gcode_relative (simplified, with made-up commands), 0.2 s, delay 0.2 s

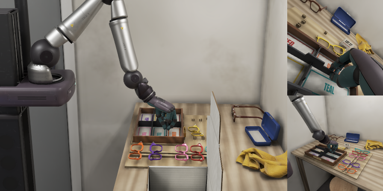R 535 -25 46, 9 -3 -100, 99 -12 9, 0, tips 15 41 124, 25 52 126, 6 54 125, -10 43 56, -22 42 51. Base. Camera 469 -1728 731, -1 95 -31, 100 1 -1

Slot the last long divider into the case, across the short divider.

G91 G1 X-0.2 Y0.0 Z-1.7
